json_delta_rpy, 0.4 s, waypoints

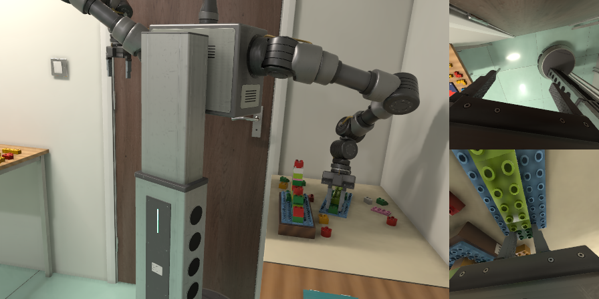R 278 -422 27, -30 -5 -95, 15 -99 0, 30. L 138 547 424, 0 0 -100, 0 -100 0, 110. Base. Camera -895 -687 496, 82 52 -24, 55 -84 6

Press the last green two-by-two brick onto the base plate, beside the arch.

{"right": {"position": {"x": 0.1, "y": -0.1, "z": -1.6}, "rotation": {"roll": 0.4, "pitch": 0.3, "yaw": 0.0}, "grip": 0.38}, "left": {"position": {"x": 2.0, "y": -1.9, "z": 1.2}, "rotation": {"roll": 0.1, "pitch": 0.1, "yaw": 0.0}}, "base": {"forward": 0.1, "left": 0.0, "turn_left": 0.0}}
